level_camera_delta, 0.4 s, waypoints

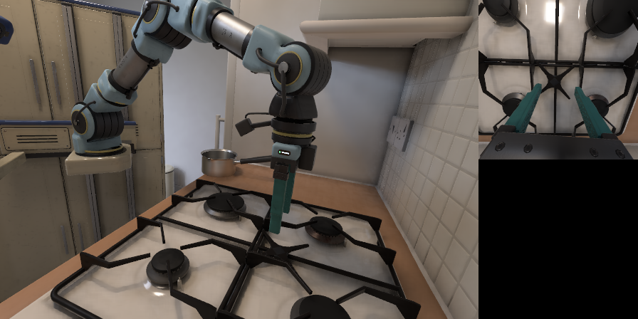R 90 209 357, 1 100 1, 41 -1 91, 63. Camera 298, 2 29 96, 100 -7 0

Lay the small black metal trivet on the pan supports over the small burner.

R504501493500501500500
